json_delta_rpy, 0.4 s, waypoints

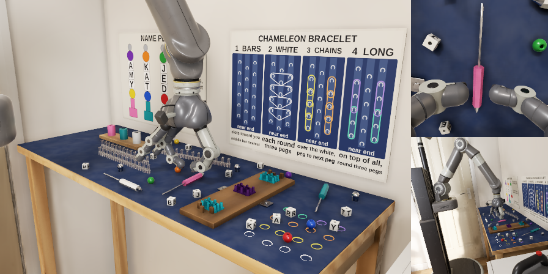R 482 -192 39, 0 1 -100, -1 100 1, 21, tips 0 -24 157, 30 124 157, 0 21 160, -30 124 157. Base. Camera -156 -706 336, 78 57 -26, 59 -81 0

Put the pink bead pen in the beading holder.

{"arm": {"position": {"x": 0.4, "y": 1.1, "z": -14.4}, "rotation": {"roll": -0.1, "pitch": -0.1, "yaw": 0.0}, "index": {"index_x": 0.0, "index_y": 0.2, "index_z": -0.1}, "middle": {"middle_x": 0.0, "middle_y": 0.9, "middle_z": 0.3}, "ring": {"ring_x": 0.0, "ring_y": 0.2, "ring_z": -0.1}}}
